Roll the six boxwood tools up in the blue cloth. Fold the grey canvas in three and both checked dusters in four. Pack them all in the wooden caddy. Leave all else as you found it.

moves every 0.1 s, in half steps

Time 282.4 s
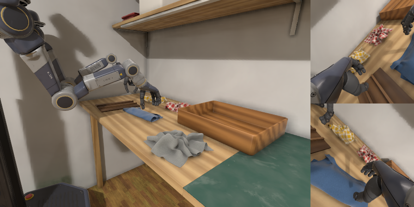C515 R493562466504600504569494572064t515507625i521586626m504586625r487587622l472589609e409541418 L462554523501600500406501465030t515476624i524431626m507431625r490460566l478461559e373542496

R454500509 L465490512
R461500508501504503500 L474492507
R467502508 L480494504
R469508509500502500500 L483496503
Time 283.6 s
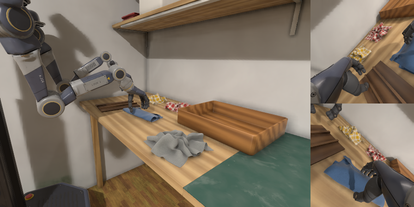C515 R479569470504600504572495569064t515507625i521586626m504586625r487587622l472589609e399546409 L454552525500600500406500466030t515476624i524431626m507431625r490460566l478461559e369544495

R499512497
R499512497
R498512499
R498512499
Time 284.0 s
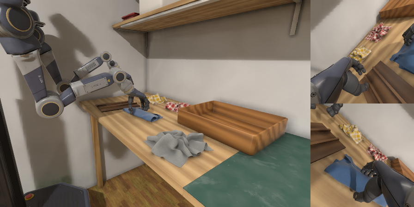C515 R479572470504600504572494569064t515507625i521586626m504586625r487587622l472589609e398547408 L454552525500600500406500466030t515476624i524431626m507431625r490460566l478461559e369544495

R498512499
R499510497
R499510497
R499512497
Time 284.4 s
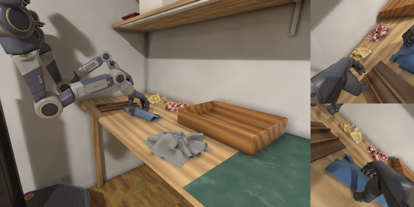C515 R479573471505600505572493569065t515507625i521587626m504587625r487587622l472589609e398547408 L454552525501600500406500466030t515476624i524431626m507431625r490460566l478461559e369544495

R497512496m500498500
Ri499499500
hold
Ri500498500
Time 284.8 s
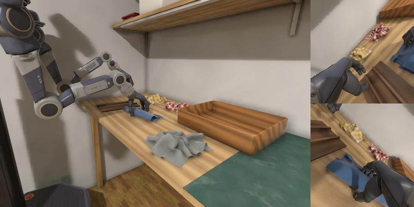C515 R479574470504600504572494569065t515507625i521587626m504587625r487587622l472589609e398547407 L454552525500600500406500466030t515476624i524431626m507431625r490460566l478461559e369544495

hold
hold
hold
hold
Ri500499500 L499498497
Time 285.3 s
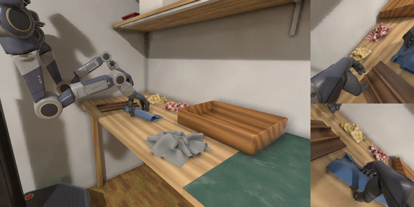C515 R479574470504600504572494569064t515507625i521586626m504586625r487587622l472589609e398547407 L454552525500600500406500466030t515476624i524431626m507431625r490460566l478461559e369544495

hold
Ri500499499m500498501
hold
hold
Rm500499500
